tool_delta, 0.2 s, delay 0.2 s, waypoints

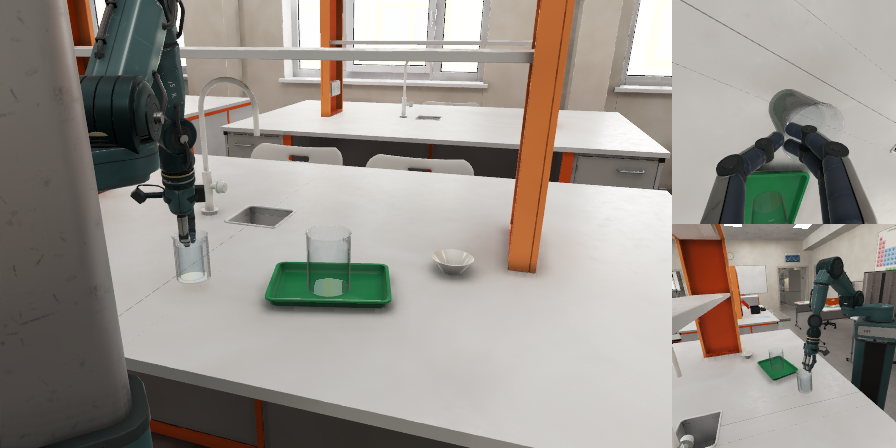R -297 381 960, -4 98 20, -18 -20 96, 0, tips 0 -7 120, 10 8 123, -10 6 122. Camera 503, 0 34 94, 100 0 0

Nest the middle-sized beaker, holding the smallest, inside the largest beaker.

R469507436500500500501t500528480i500474485m500476485
